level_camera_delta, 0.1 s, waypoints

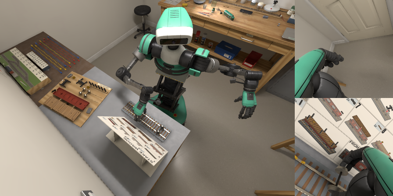R -92 907 433, 0 100 0, -61 0 -79, 51, tips 15 13 125, 23 79 125, 6 79 125, -10 42 56, -22 42 51. L 530 797 420, 0 100 0, 7 0 100, 96, tips 15 12 123, 21 -106 124, 4 -106 125, -13 -107 122, -28 -104 102. Base. Camera 1826, -5 84 55, 100 5 0

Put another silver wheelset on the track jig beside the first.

R582506457499503499486t501518498i499491499m501491499r500501500l501499501 L500500500500501500500 B500499500
